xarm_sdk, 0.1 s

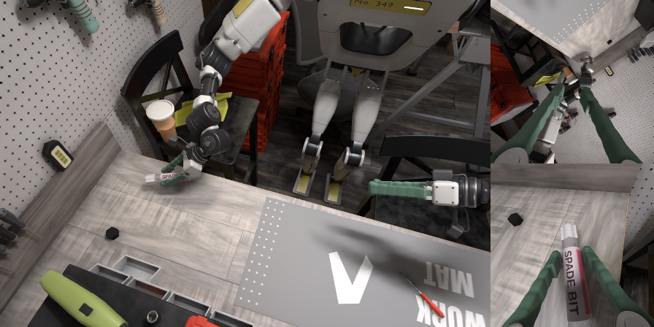R 675 -558 58, 32 -69 -65, -91 -41 -2, 38. L 648 70 272, -8 -88 -47, 69 -39 61, 30. Camera 1091 -109 896, -54 -20 -82, -32 95 -2
right.set_servo_cartesian([675.0, -558.1, 57.5, -178.1, -49.4, -67.3])
right.set_gripper_position(262)
left.set_servo_cartesian([647.6, 69.6, 271.9, 127.7, 39.4, 21.2])
left.set_gripper_position(204)

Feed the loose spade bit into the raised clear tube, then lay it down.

right.set_servo_cartesian([673.7, -566.2, 31.6, -179.8, -49.9, -65.2])
right.set_gripper_position(220)
left.set_servo_cartesian([646.4, 76.9, 273.8, 127.6, 39.5, 21.0])
